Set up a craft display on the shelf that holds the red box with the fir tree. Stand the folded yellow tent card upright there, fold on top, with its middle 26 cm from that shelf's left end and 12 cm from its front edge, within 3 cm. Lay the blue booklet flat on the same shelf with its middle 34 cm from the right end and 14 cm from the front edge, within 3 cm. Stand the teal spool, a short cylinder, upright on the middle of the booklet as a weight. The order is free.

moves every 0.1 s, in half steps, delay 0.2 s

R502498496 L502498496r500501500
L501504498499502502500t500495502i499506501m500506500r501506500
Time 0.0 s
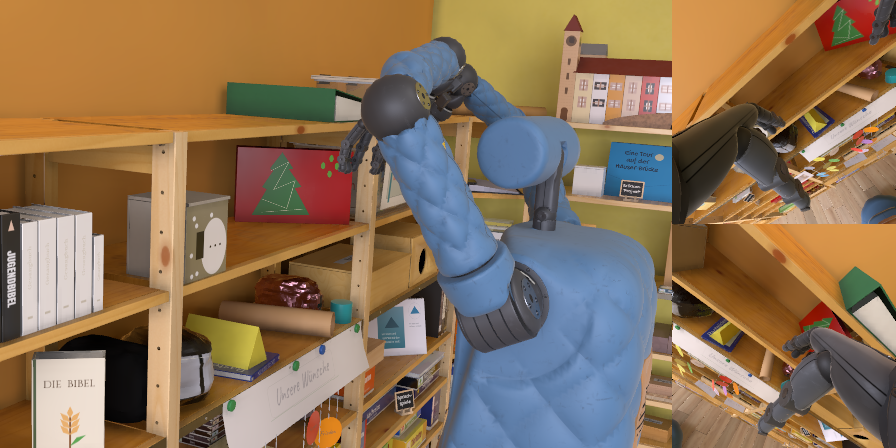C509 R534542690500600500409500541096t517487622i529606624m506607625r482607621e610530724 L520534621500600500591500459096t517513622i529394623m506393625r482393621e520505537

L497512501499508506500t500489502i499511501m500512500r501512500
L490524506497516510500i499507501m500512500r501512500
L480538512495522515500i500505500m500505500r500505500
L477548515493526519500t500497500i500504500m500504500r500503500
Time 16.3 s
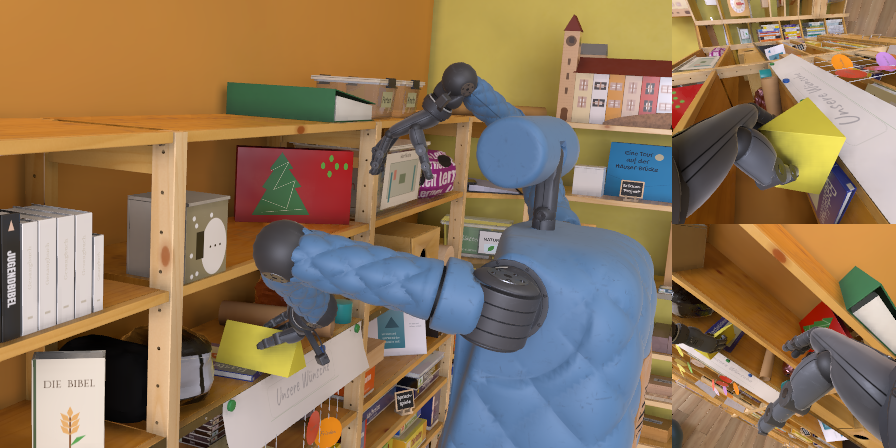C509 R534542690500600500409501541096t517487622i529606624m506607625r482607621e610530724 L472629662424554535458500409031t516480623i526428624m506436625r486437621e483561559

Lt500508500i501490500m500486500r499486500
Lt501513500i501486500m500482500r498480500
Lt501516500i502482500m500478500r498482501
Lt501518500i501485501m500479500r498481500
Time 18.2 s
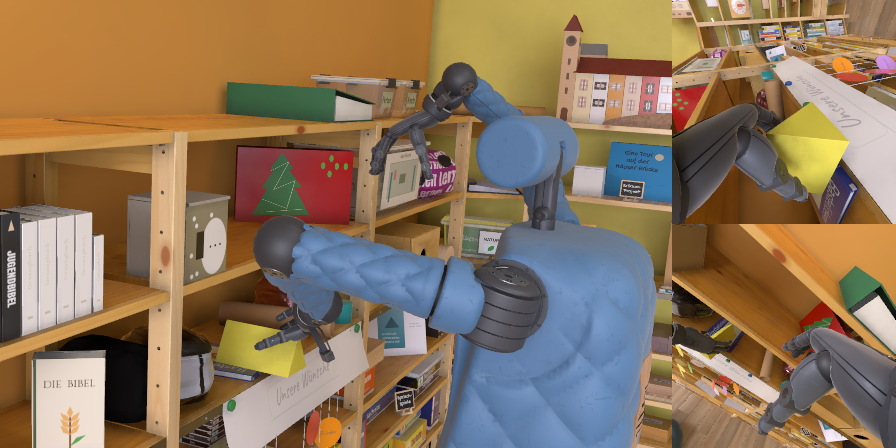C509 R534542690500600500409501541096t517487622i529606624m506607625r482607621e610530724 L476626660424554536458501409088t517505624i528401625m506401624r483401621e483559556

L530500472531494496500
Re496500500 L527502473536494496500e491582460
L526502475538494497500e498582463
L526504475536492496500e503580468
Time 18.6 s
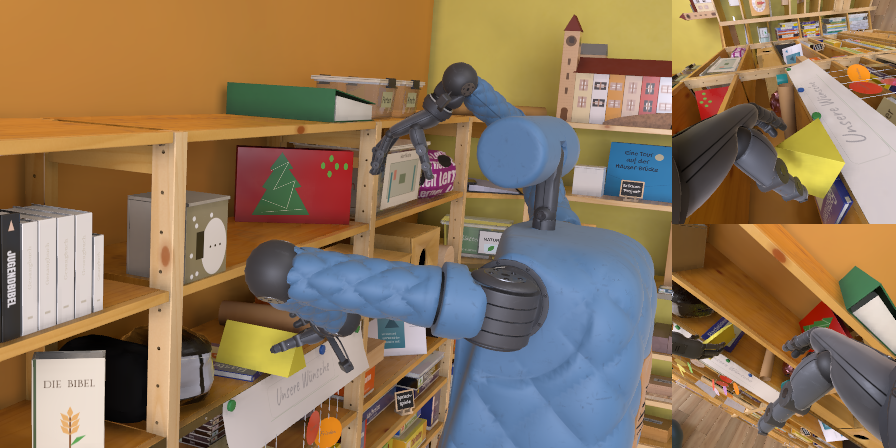C509 R534542690500600500409501541096t517487622i529606624m506607625r482607621e610530724 L483626655424549543462520410088t517505624i528401625m506401624r483401621e480574547

L526504475536492496500
L527504478536494496500
L524504479536494496500
L520506483536492496500e519568494
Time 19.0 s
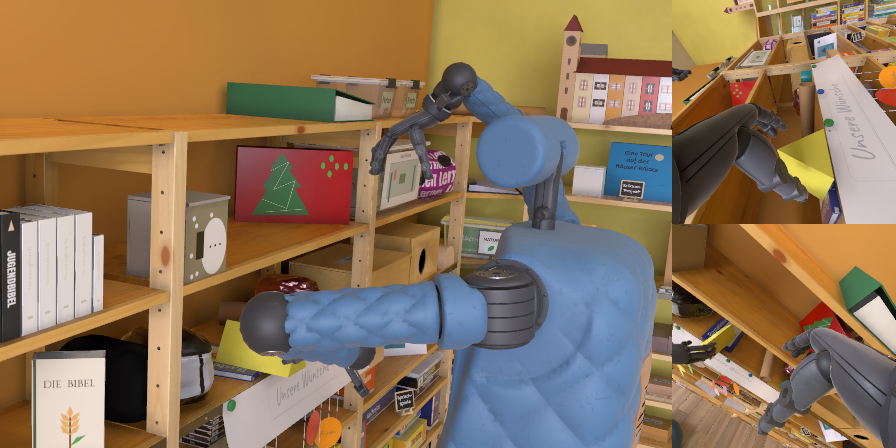C509 R534542690500600500409501541096t517487622i529606624m506607625r482607621e610530724 L488626650423539551468545417088t517505624i528401625m506401624r483401621e482591541

L514506489536490496500e521562504
L511506496536490496500e521560511
L505508503534488495500e523556521
L504510506534488495500
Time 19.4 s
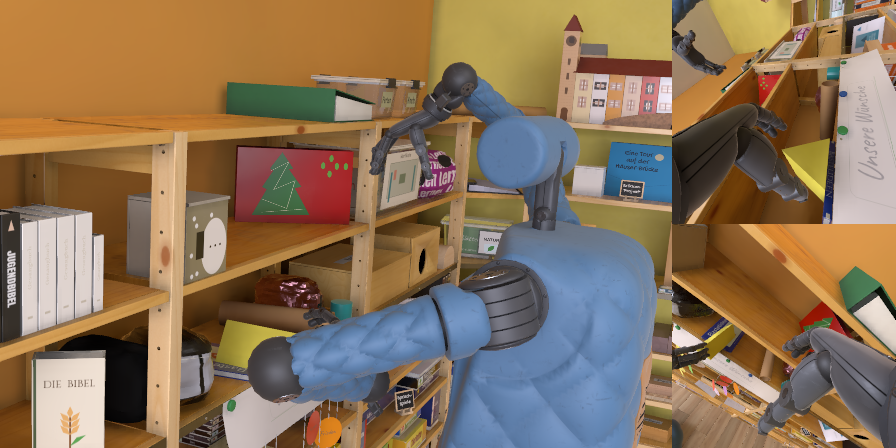C509 R534542690500600500409501541096t517487622i529606624m506607625r482607621e610530724 L492627648421527555475567430088t517505624i528401625m506401624r483401621e487605540

L502506505534488495500
L503508504535488493500
L503508504535490493500
L503508504533490492500e529538535
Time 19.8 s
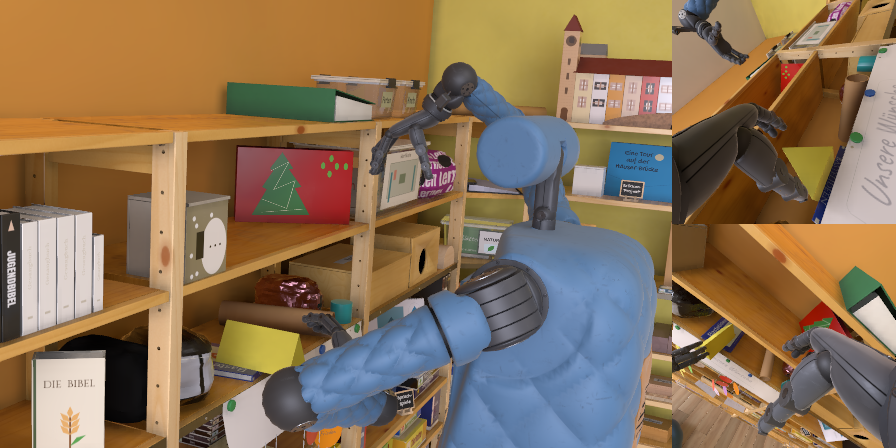C509 R534542690500600500409501541096t517487622i529606624m506607625r482607621e610530724 L492629649417517553484584448088t517505624i528401625m506401624r483401621e493617546

L502506505533488492500
L501506507534488495500
L502508505534488495500
L503506504532488494500
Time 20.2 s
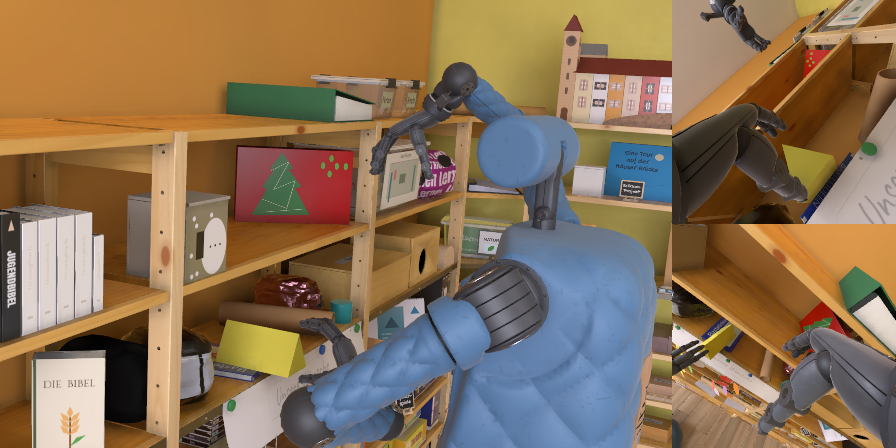C509 R534542690500600500409501541096t517487622i529606624m506607625r482607621e610530724 L492631651413508549492595471088t517505624i528401625m506401624r483401621e500626553

L503506504530490493500e547540531
L503504504525492495500
L502504501518494496500e533526515
L501500498510496498500
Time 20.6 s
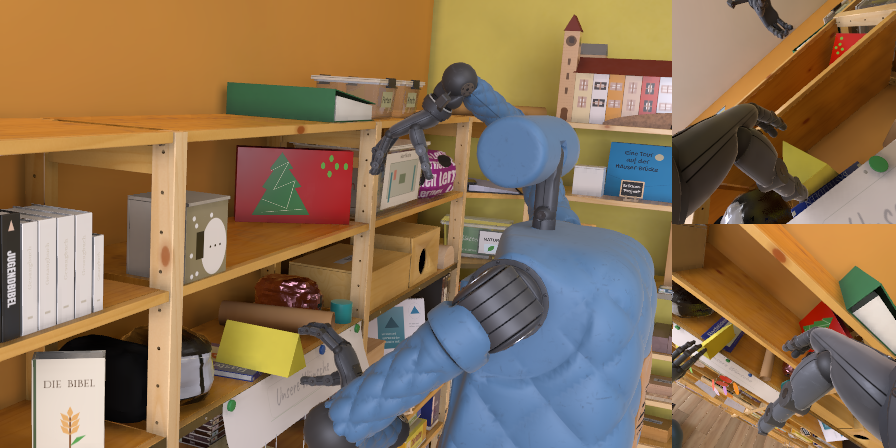C509 R534542690500600500409501541096t517487622i529606624m506607625r482607621e610530724 L492633652410501543498600494088t517505624i528401625m506401624r483401621e509634560

L500500496503498499500
hold
hold
L496496500
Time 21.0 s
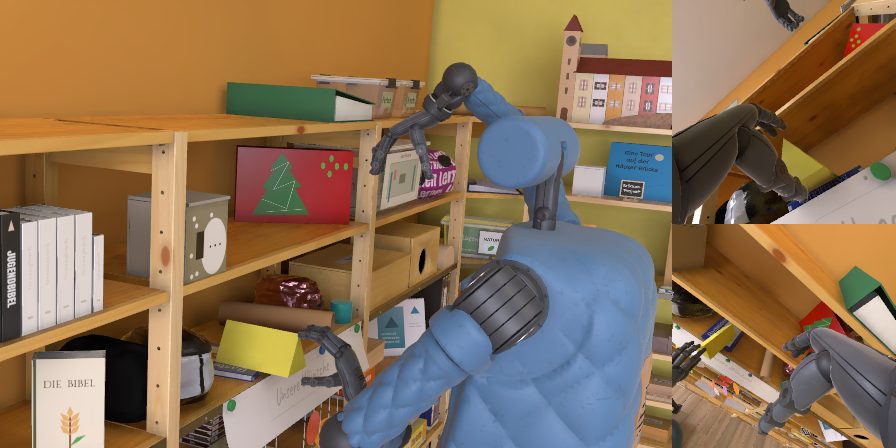C509 R534542690500600500409501541096t517487622i529606624m506607625r482607621e610530724 L492633652409500541500600500088t517505624i528401625m506401624r483401621e512636561

L487496504
L475498510
L465498511
L464498513
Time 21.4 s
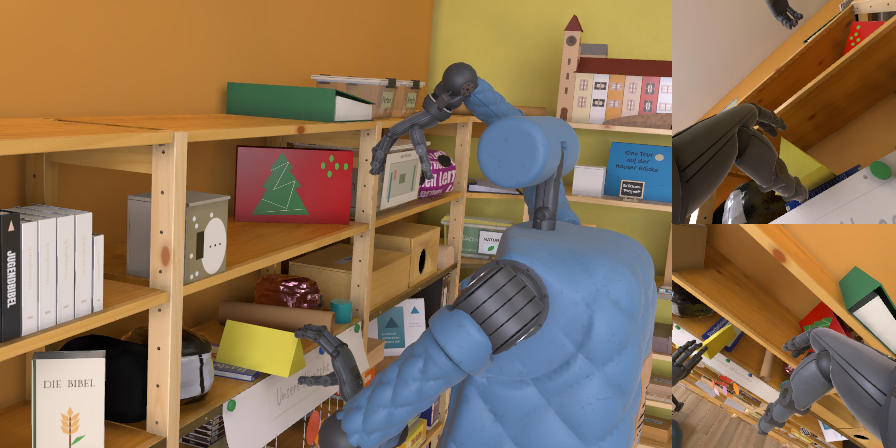C509 R534542690500600500409501541096t517487622i529606624m506607625r482607621e610530724 L488633654409500541500600500088t517505624i528401625m506401624r483401621e511635562

L470498511
L479496505
L487496503
hold
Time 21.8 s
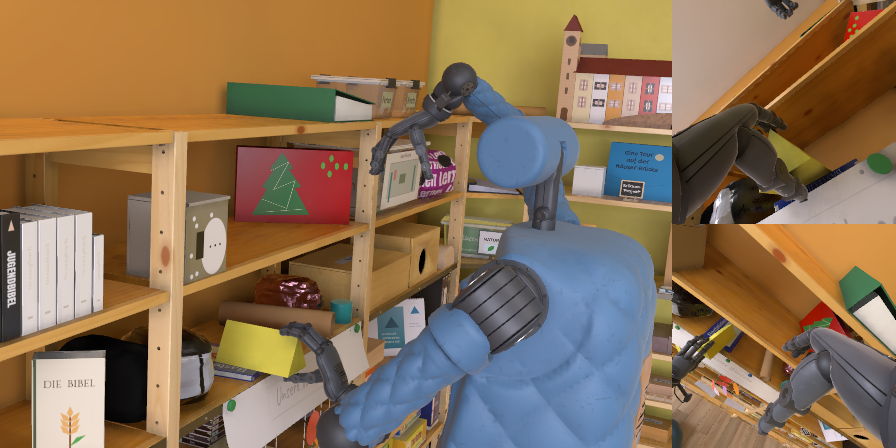C509 R534542690500600500409501541096t517487622i529606624m506607625r482607621e610530724 L481633657409500541500600500088t517505624i528401625m506401624r483401621e510633564

hold
L502498496t500497500i500502500m500503500r500502500
Lt500495500i500504500m500505500r500504500
Li500504500m500505500r500504500
Lt500496500i500504500m500505500r500504500
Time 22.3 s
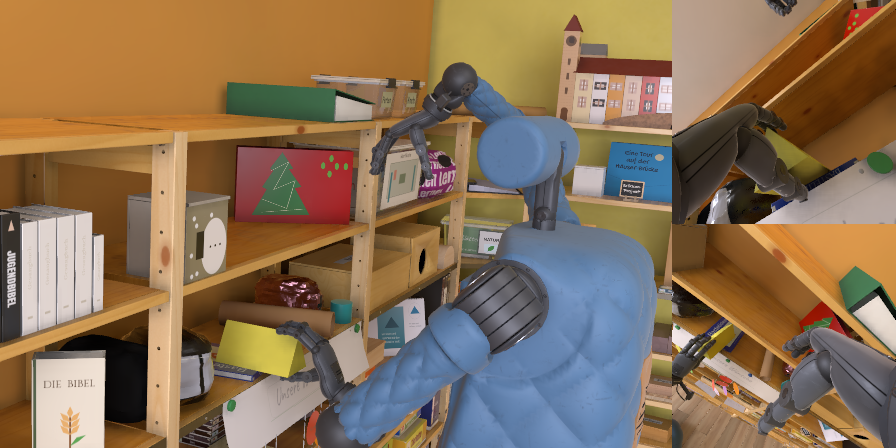C509 R534542690500600500409501541096t517487622i529606624m506607625r482607621e610530724 L481633657409500541500600500085t517504624i528402625m506402624r483402621e510633564

Lt500496500i500504500m500505500r500504500
Lt500496500i500504500m500505500r500504500
Lt500496500i500504500m500505500r500504500
Lt500496500i500504500m500505500r500505500
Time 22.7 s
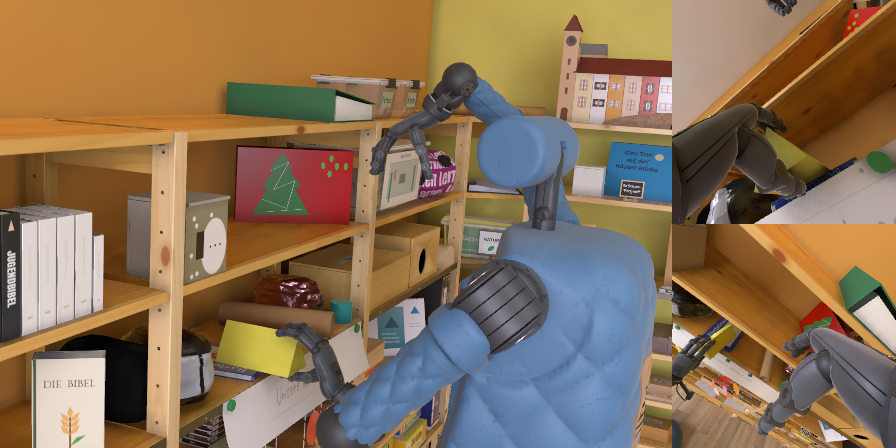C509 R534542690500600500409501541096t517487622i529606624m506607625r482607621e610530724 L481633657409500541500600500074t517498624i528408625m506409624r483407621e510633564

Lt500496500i500504500m500505500
Lt500496500i500504500m500505500r500505500
Lt500501500i500504500m500505500r500505500
Li500504500m500505500r500505500
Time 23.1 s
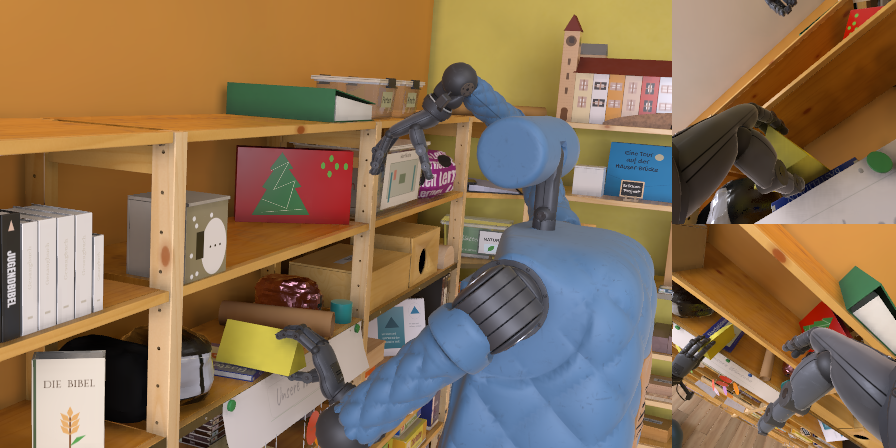C509 R534542690500600500409501541096t517487622i529606624m506607625r482607621e610530724 L481633657409500541500600500065t517495624i527412625m506414624r484412621e510633564

Li500504500m500505500r500505500
Li500504500m500505500r500505500
Li500504500m500505500r500505500
Li500504500m500505500r500505500
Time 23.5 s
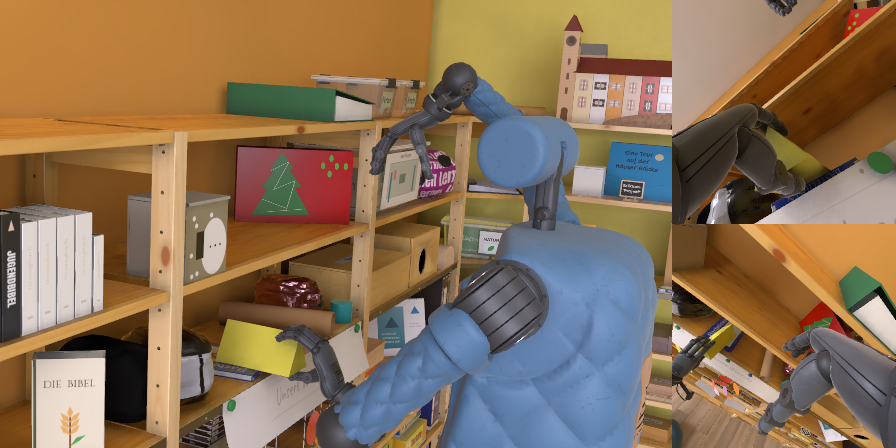C509 R534542690500600500409501541096t517487622i529606624m506607625r482607621e610530724 L481633657409500541500600500064t517497624i527415625m506417625r484418621e510633564

Li500505500m500505500r500505500
Lm500505500r500505500
Lt499499500m500506500r500505500
Li500505500r500505500
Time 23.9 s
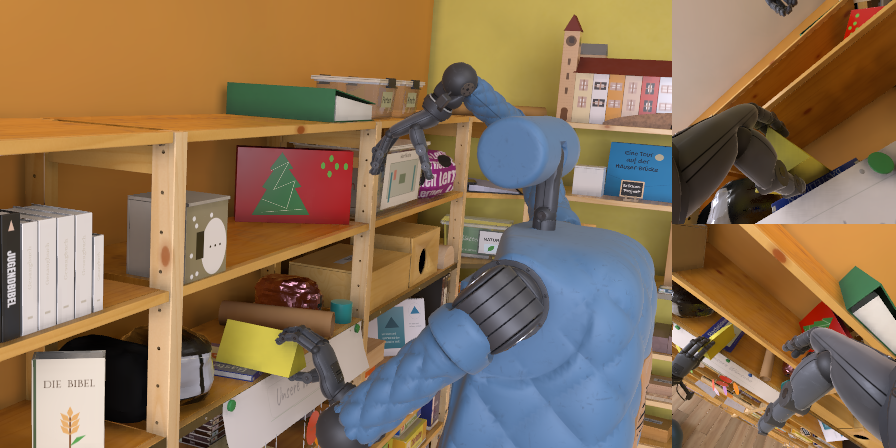C509 R534542690500600500409501541096t517487622i529606624m506607625r482607621e610530724 L481633657409500541500600500063t518498624i527417625m506419625r485424621e510633564

Lm500506499r500505500
Lm500506499r500505500
Li500505500m500507499r500505500
Lr500505500
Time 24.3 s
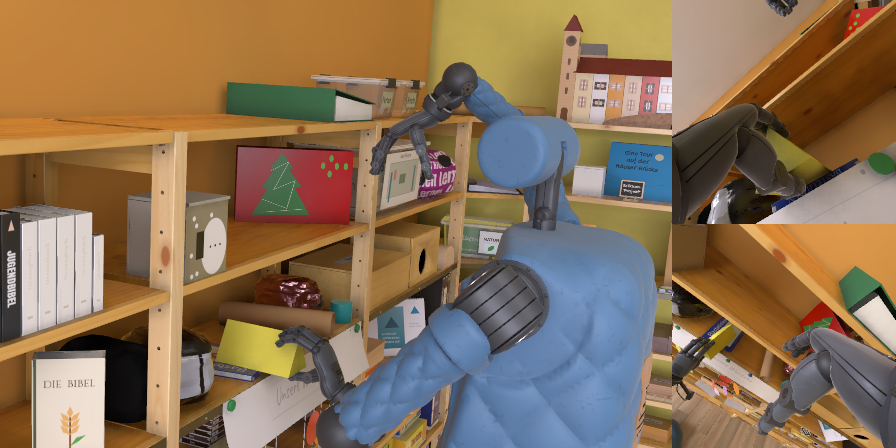C509 R534542690500600500409501541096t517487622i529606624m506607625r482607621e610530724 L481633657409499541499600500063t517499623i527419625m506420625r485430621e510633565

Lr500506500
Li500500499r500506500
Lr500506500
Lm500501499r500503500
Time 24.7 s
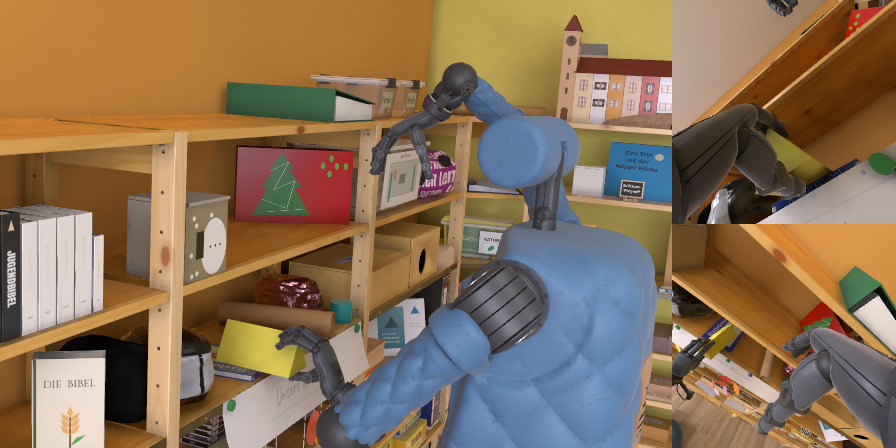C509 R534542690500600500409501541096t517487622i529606624m506607625r482607621e610530724 L481633657409499541499600501063t517499623i527419625m506420625r486437621e510633565

Lt500491501i500504500m500503499r499486500
Lt500485501i499508500m500505499
L502498496t500481500i499510500m500507499
L502494496
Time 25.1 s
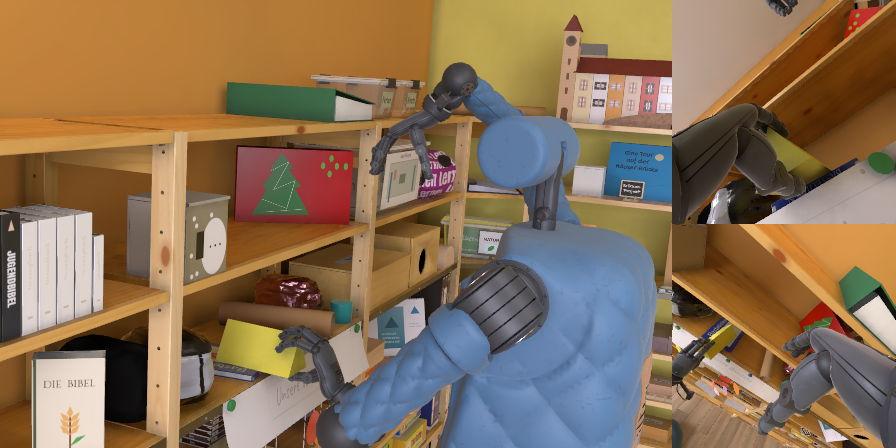C509 R534542690500600500409501541096t517487622i529606624m506607625r482607621e610530724 L481633657409499541500600500062t517497624i527418624m506419625r486434621e510633565

L502490496i499510499
L502484496
L500480496
L500480496
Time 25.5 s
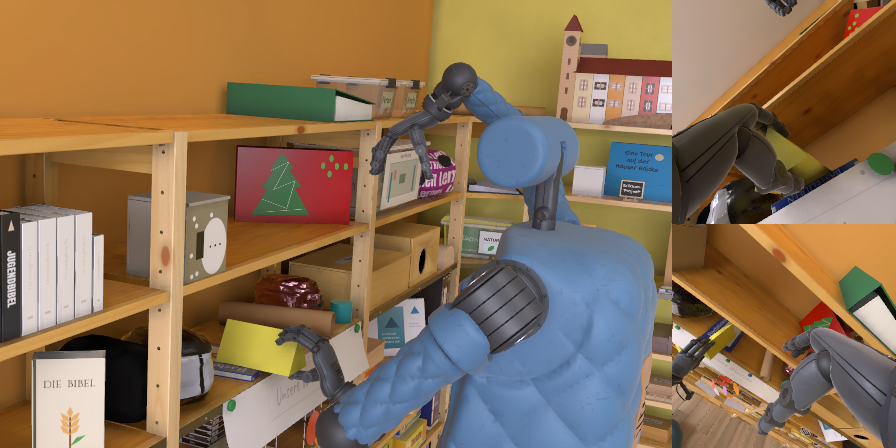C509 R534542690500600500409501541096t517487622i529606624m506607625r482607621e610530724 L481632657409500541500600500060t516495624i527418625m506418625r485426621e510633564

L500486496
L502492496
hold
hold
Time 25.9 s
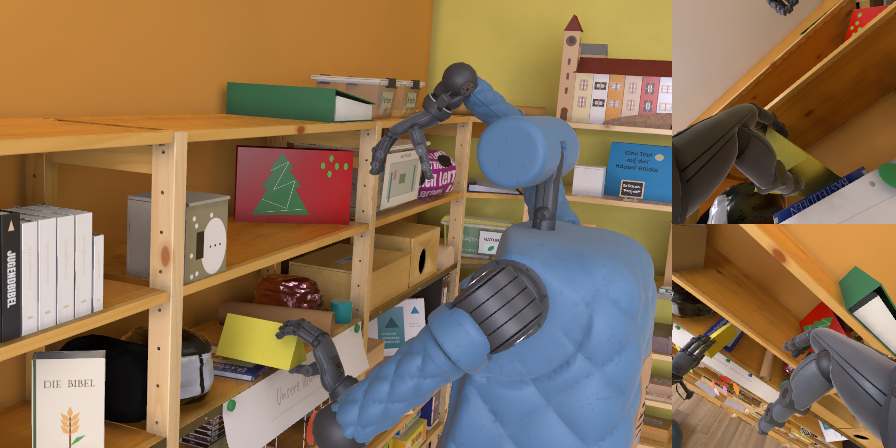C509 R534542690500600500409501541096t517487622i529606624m506607625r482607621e610530724 L481630657409500541500600500060t516495624i527419625m506419625r485426621e509632564

hold
hold
hold
hold
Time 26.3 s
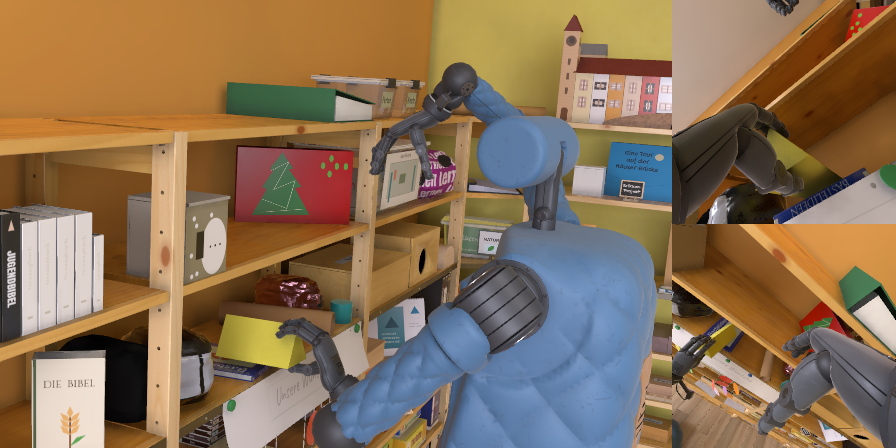C509 R534542690500600500409501541096t517487622i529606624m506607625r482607621e610530724 L481629657409500541500600500059t516495624i527419625m506419625r485426621e509632564

L514492487502502505500
L530486477502502510500
L549480462503502517500e492498480
L566472450503502524500e498506468
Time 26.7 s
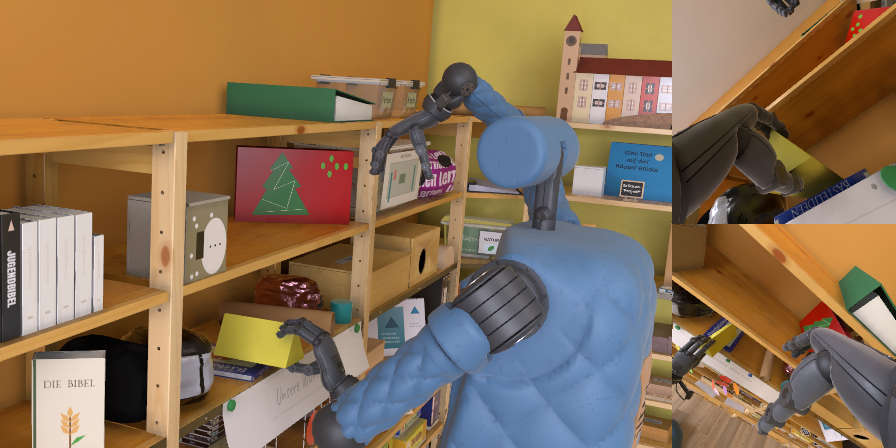C509 R534542690500600500409501541096t517487622i529606624m506607625r482607621e610530724 L483629656409497542497600500059t516495624i527419625m506419625r485426621e508633562

L574464443505502530500e506516458
L577460441507502530500e499510462
L575450444507504530500
L567440451509504531500
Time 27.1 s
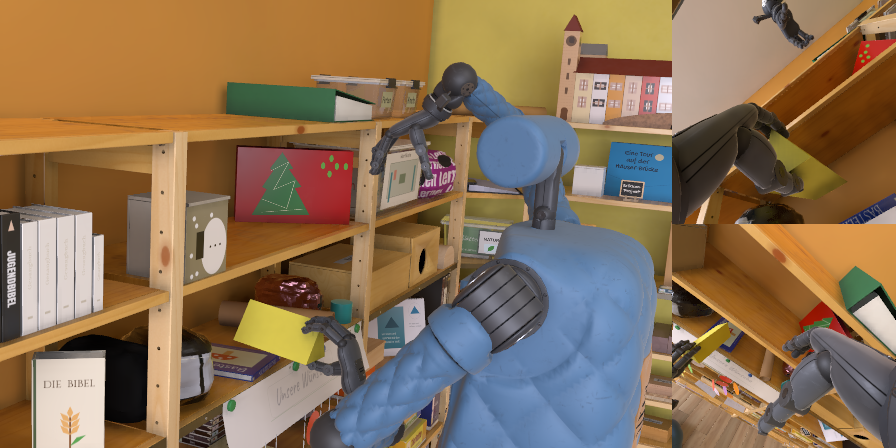C509 R534542690500600500409501541096t517487622i529606624m506607625r482607621e610530724 L497622646412480543479598503059t516495624i527419625m506419625r485425621e508634554

L554428456509502527500
L539416459508502520500
L519406463506502514500e465466480
L502402465504500509500e463460481
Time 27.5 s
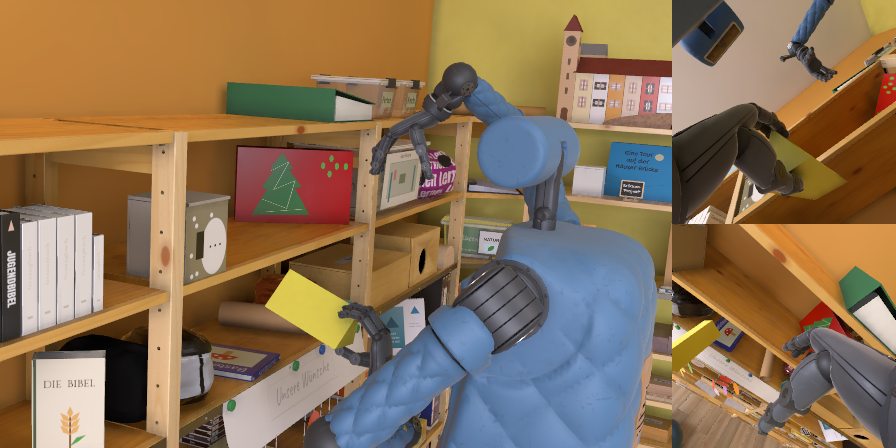C509 R534542690500600500409501541096t517487622i529606624m506607625r482607621e610530724 L510608636419461543461592509059t516495624i527419625m506419625r485425621e504631548

L489402472504500502500e466462483
L479404480504500497500e471464486
L459414493500496491500e474464494
L441428506497494483500e477466502
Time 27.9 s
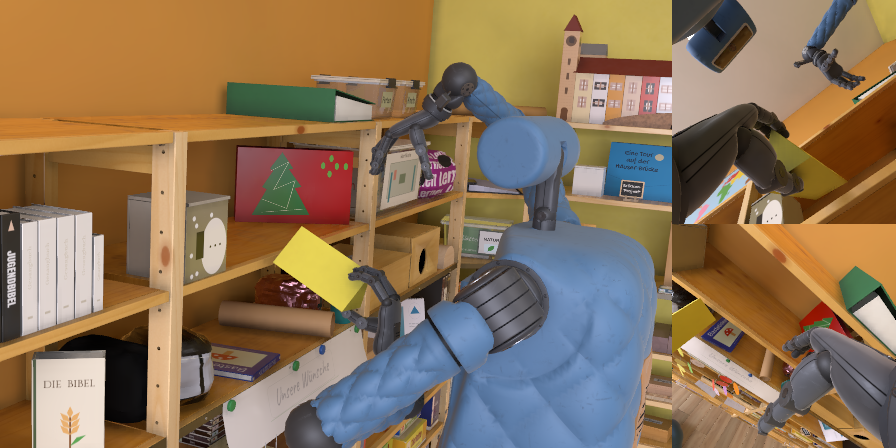C509 R534542690500600500409501541096t517487622i529606624m506607625r482607621e610530724 L510587630420457543457590511059t516495624i527419625m506419625r485425621e497623544

L427442519496494478500e481472511
L420454529494494472500e485474517
L414470537493496470500e488478523
L415486540492498467500e491482522
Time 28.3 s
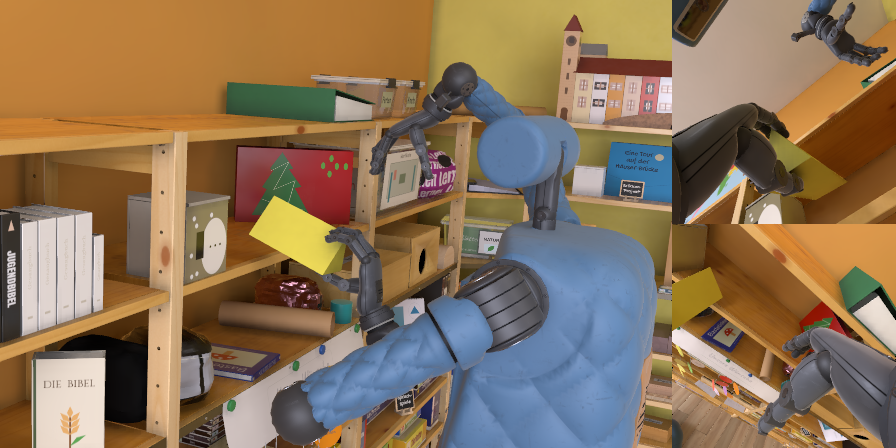C509 R534542690500600500409501541096t517487622i529606624m506607625r482607621e610530724 L495573633414470540470595508059t516495624i527419625m506419625r485425621e492616546

L426498536492498471500e495488520
L443504529495498479500e498492517
L465510516497500487500e500498509
L484514505e501502503
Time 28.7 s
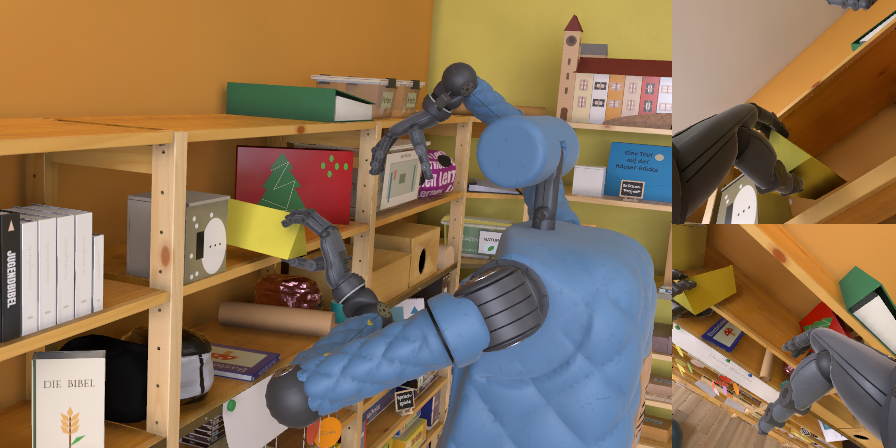C509 R534542690500600500409501541096t517487622i529606624m506607625r482607621e610530724 L478571641408491539491600502059t516495624i527419625m506419625r485425621e491613550

L494514499
L498508499
L499504497t501489500i500503500m500503499r500496500
L502502496t501498501i501494501m500494500r499487500
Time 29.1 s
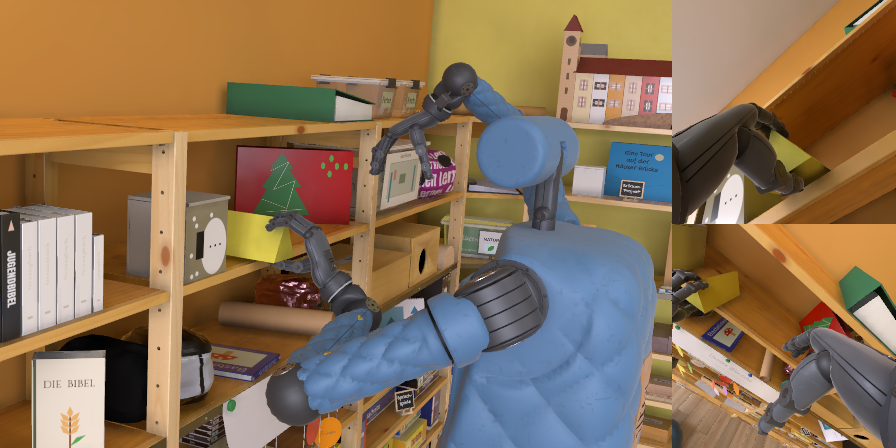C509 R534542690500600500409501541096t517487622i529606624m506607625r482607621e610530724 L474574643408495539495600501059t516495624i527419625m506419625r485425621e491614550

L502502496t501505500i501488500m500488499r499485500
Lt501506500i501488500m500488500r499485500
Lt500507499i501490499m500490499
Lt500503500i500496500m500496500
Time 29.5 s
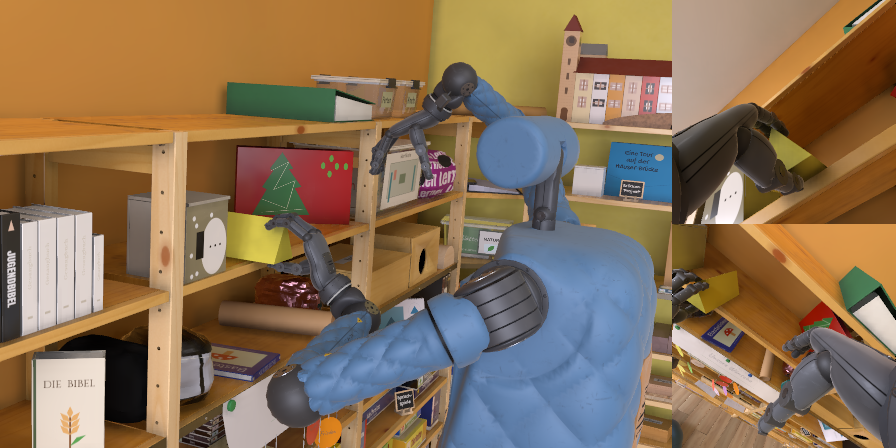C509 R534542690500600500409501541096t517487622i529606624m506607625r482607621e610530724 L474575643408495539495600501069t517496624i527411625m506411625r484413621e491614550

Lt500501500i500500499m500500499
Li500502500m500502500
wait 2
L503498495
hold
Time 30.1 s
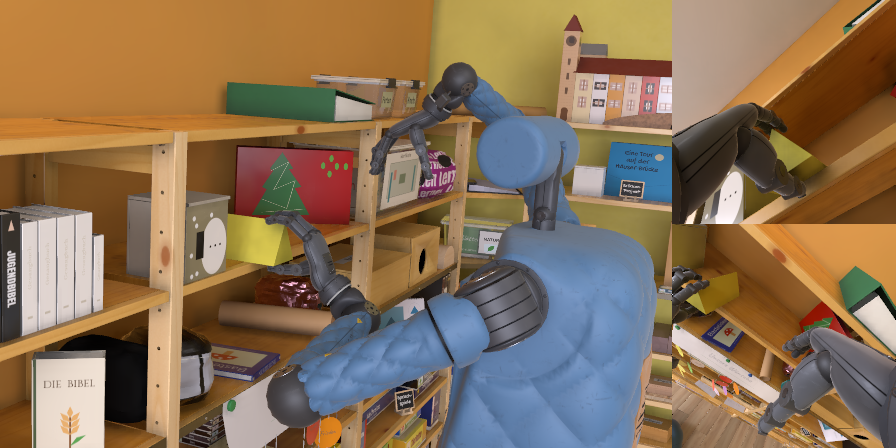C509 R534542690500600500409501541096t517487622i529606624m506607625r482607621e610530724 L474575643408495539495600501078t517501624i528406625m506406624r483407621e491614550

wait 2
L510496494
L521496490
L533498483
L539502480503502499500
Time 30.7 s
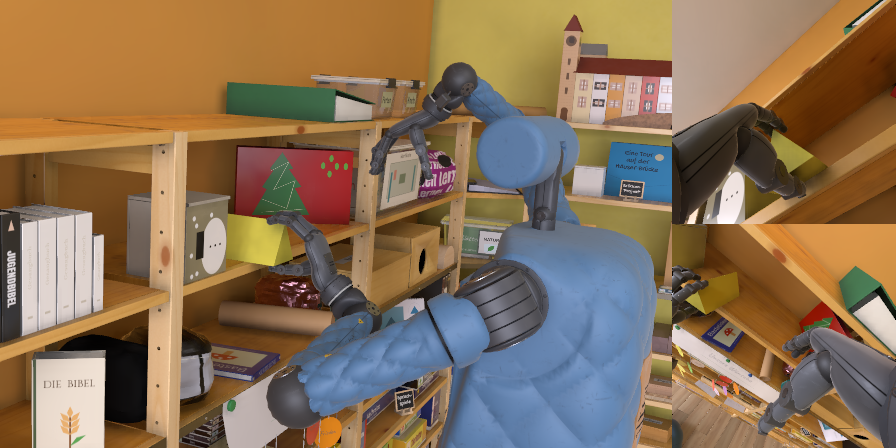C509 R534542690500600500409501541096t517487622i529606624m506607625r482607621e610530724 L476575642408495539495600501078t517501624i528406625m506406624r483407621e492615550

L537516481e507512495
L527534487502502501500
L510546494
L496546500
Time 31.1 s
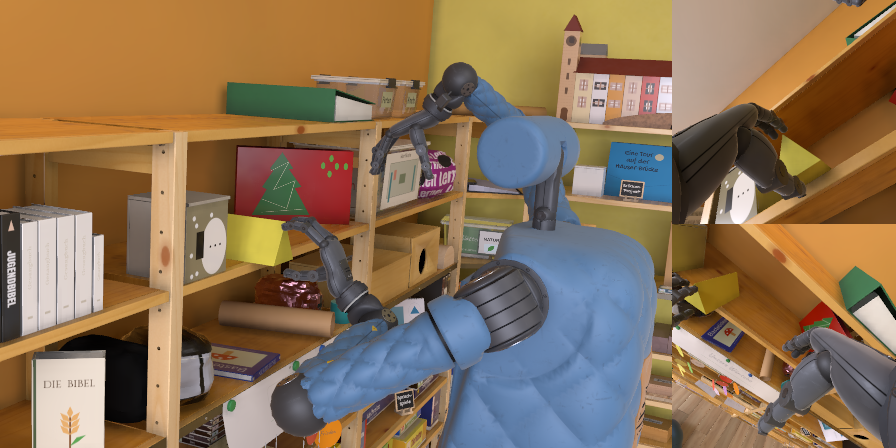C509 R534542690500600500409501541096t517487622i529606624m506607625r482607621e610530724 L483579639409495541495600502078t517501624i528406625m506406624r483407621e494618549

L481534506
L468518511
L458506517e491486504
L452500520e488480510
